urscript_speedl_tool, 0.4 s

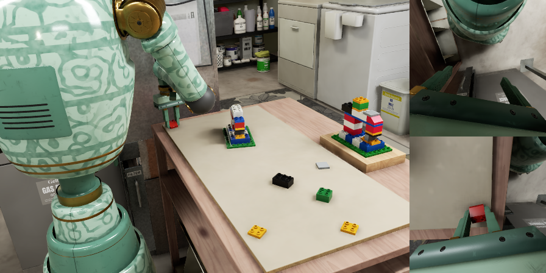R -166 541 1344, 1 100 0, -87 0 -50, 31. L -421 608 1182, 0 100 0, -100 0 7, 110. Base. Camera 1321, -3 41 91, 100 8 0

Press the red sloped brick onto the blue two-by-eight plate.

speedl(in_tool([0.111, -0.069, -0.095, 0.00, 0.00, 0.20]), a=5) # right
rq_move(207) # right
speedl(in_tool([0.000, 0.000, 0.000, 0.00, 0.00, 0.00]), a=5) # left
rq_move(0) # left
set_base([0.000, 0.000, 0.000])
